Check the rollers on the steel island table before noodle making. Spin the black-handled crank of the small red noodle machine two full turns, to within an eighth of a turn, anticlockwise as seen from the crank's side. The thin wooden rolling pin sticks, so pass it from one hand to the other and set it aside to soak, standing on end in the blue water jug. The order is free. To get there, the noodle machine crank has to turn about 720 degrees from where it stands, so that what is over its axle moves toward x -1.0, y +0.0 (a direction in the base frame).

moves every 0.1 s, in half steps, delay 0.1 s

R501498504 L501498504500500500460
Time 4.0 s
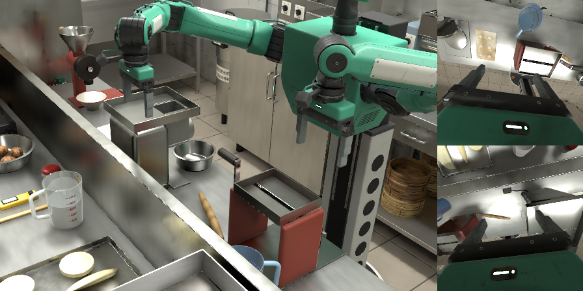C528 R451649580500600499440500580110e464607672 L560634495500600501441500581110e653593496

L499502507498496501460
L494508513498490501460
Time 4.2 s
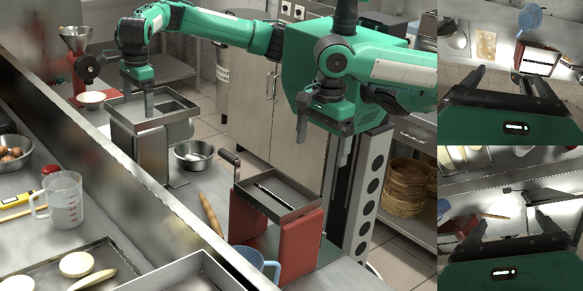C528 R451649580500600500440500580110e464607672 L560634495500600501441500581098e653593496

L489518522496482501479
L484526530494476502500
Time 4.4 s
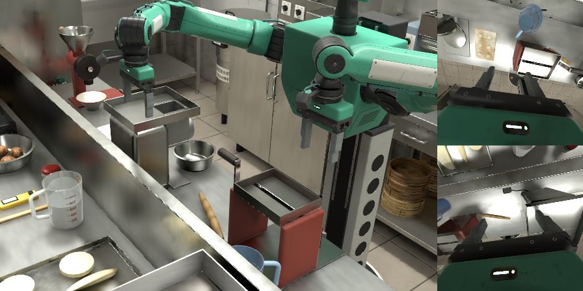C528 R451649580500600500440500580110e464607672 L559635496500600500437500578066e652593495

L480532536493470503500
L477536539491466504500
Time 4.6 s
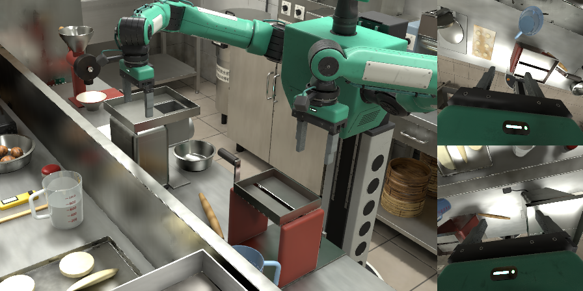C528 R451649580500600500440500580110e464607672 L558638499499600498432501573066e651593495

L475538540491464504500e467480505
L477538539491462504500
